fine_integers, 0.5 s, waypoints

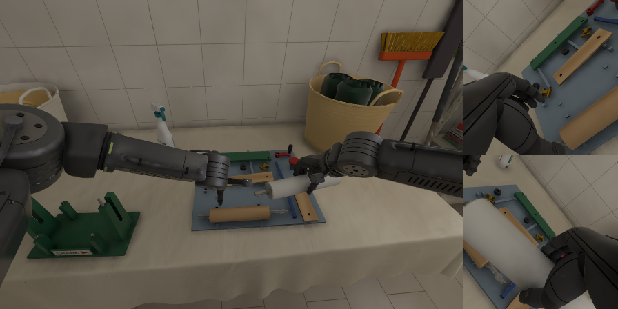R 516 -237 236, 1 0 -100, 97 26 1, 40, tips 14 12 105, 18 65 106, 3 65 106, -11 65 102, -23 63 92. L 549 -3 181, -1 1 -100, -100 0 1, 60, tips 13 -3 104, 18 -76 105, 3 -76 105, -10 -77 102, -23 -78 91. Base. Camera 141 -9 660, 77 -6 -63, -7 -100 0
51622,-23737,23615,19098,24864,88,4014,1400,1215,10478,1775,6503,10557,292,6476,10553,-1056,6493,10227,-2326,6286,9173,54898,-262,18091,22223,-22174,-184,6040,1276,-301,10429,1766,-7606,10522,339,-7596,10508,-1044,-7670,10217,-2344,-7807,9055,0,0,0

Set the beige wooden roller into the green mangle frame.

46656,-30087,28353,17759,25899,41,2546,1274,5624,8679,1723,4090,9860,418,4982,10117,-1030,5937,10133,-2252,5937,9161,56858,-7052,9076,22225,-22194,-40,6022,1284,-281,10426,1762,-7589,10543,342,-7551,10519,-1048,-7653,10217,-2315,-7883,9035,1,4,-3
